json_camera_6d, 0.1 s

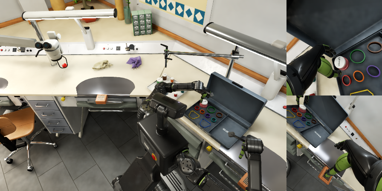R 557 292 1052, 6 70 71, 63 -58 52, 96, tips 15 -12 123, 21 106 124, 4 106 125, -13 107 122, -28 104 102. L 492 27 1541, 5 70 71, -73 51 -45, 62, tips 15 -8 125, 24 -85 125, 6 -85 125, -10 -40 66, -21 -39 59. Base. Camera 1235, -6 -70 -71
{"right": {"position": [0.557, 0.292, 1.052], "rotation": [-0.778, -0.418, 0.469, 0.626, -0.581, 0.520], "gripper": 0.096, "thumb": [0.015, -0.012, 0.123], "index": [0.021, 0.106, 0.124], "middle": [0.004, 0.106, 0.125], "ring": [-0.013, 0.107, 0.122], "little": [-0.028, 0.104, 0.102]}, "left": {"position": [0.492, 0.027, 1.541], "rotation": [0.679, 0.496, -0.541, -0.732, 0.512, -0.450], "gripper": 0.062, "thumb": [0.015, -0.008, 0.125], "index": [0.024, -0.085, 0.125], "middle": [0.006, -0.085, 0.125], "ring": [-0.010, -0.040, 0.066], "little": [-0.021, -0.039, 0.059]}, "base": [0.000, 0.000, 0.000]}

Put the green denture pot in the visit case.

{"right": {"position": [0.556, 0.292, 1.052], "rotation": [-0.778, -0.416, 0.471, 0.626, -0.582, 0.519], "gripper": 0.096, "thumb": [0.015, -0.012, 0.123], "index": [0.021, 0.106, 0.124], "middle": [0.004, 0.106, 0.125], "ring": [-0.013, 0.107, 0.122], "little": [-0.028, 0.104, 0.102]}, "left": {"position": [0.464, 0.016, 1.531], "rotation": [0.673, 0.501, -0.544, -0.738, 0.507, -0.445], "gripper": 0.065, "thumb": [0.015, -0.007, 0.125], "index": [0.024, -0.087, 0.125], "middle": [0.006, -0.087, 0.125], "ring": [-0.010, -0.040, 0.066], "little": [-0.021, -0.039, 0.058]}, "base": [0.000, 0.000, 0.000]}
